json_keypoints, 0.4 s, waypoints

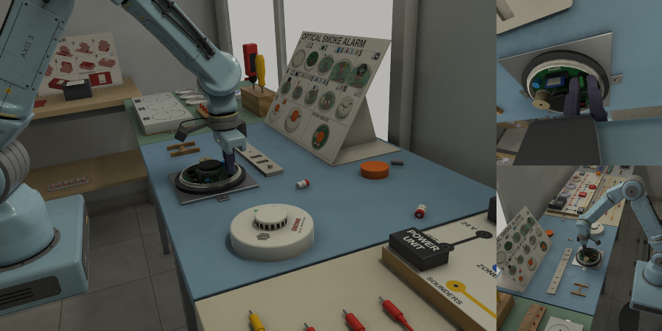R 513 -26 45, 0 0 -100, 0 -100 0, 11. Base. Camera 302 -836 384, 28 88 -38, 94 -33 -9
{"arm": {"points": [512.7, -25.9, 164.6, 512.9, -10.1, 44.7, 512.8, -41.1, 44.6]}, "base": [0.0, 0.0, 0.000]}

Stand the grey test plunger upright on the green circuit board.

{"arm": {"points": [512.5, -24.8, 214.6, 512.8, -9.0, 94.7, 512.7, -40.0, 94.6]}, "base": [0.0, -0.1, 0.000]}
